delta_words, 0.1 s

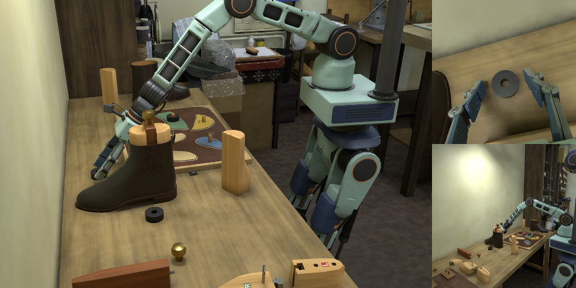R -349 628 1181, -60 78 -17, -27 0 96, 72. Base. Camera 658, 0 42 91, 100 0 0

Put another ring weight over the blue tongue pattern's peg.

R away 1 tipaway 0
